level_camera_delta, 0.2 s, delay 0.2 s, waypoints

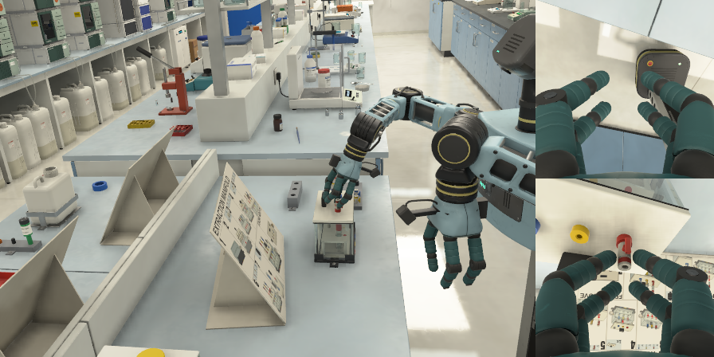R 136 623 1291, -43 90 -5, 10 -1 -99, 15, tips 18 -15 130, 19 16 131, -19 12 129, -19 -11 129. L 260 480 704, 0 100 0, -11 0 99, 30, tips 19 23 131, 19 -23 131, -19 -23 131, -19 23 131. Base. Camera 798, -3 39 92, 100 7 0

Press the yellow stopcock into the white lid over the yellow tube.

R501452504500499500504t500500500i500502500m500506502r500494502 L501500499500500500501t500500500i500500500m500500500r500500500 B500500500
